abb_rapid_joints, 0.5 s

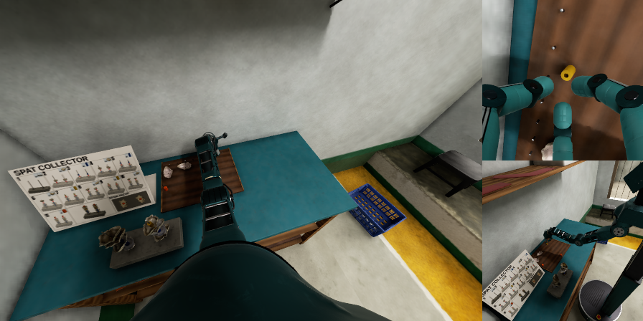R joints -11 45 54 -15 -43 -157, 737 103 79, 31 5 -95, -95 9 -30, 21, tips 0 -19 152, 16 9 153, -16 9 153. Torso joints 695. Base. Camera 106 -7 746, 64 -6 -77, -10 -100 0
MoveAbsJ [-10.7,44.5,54.5,-15.0,-42.9,-157.3], vmax, fine, tool0;
g_MoveTo 21.0;
Set_thumb [0.0,-19.0,152.4];
Set_index [16.3,9.4,152.5];
Set_middle [-16.1,9.3,152.6];
Set_torso [695.5];
Set_base [0.0,0.0,0.0];

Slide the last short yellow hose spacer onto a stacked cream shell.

MoveAbsJ [-10.8,47.6,42.1,-19.2,-34.2,-151.9], vmax, fine, tool0;
g_MoveTo 21.2;
Set_thumb [0.0,-18.8,152.3];
Set_index [16.6,9.4,152.7];
Set_middle [-16.5,9.4,152.7];
Set_base [-0.1,0.0,0.0];
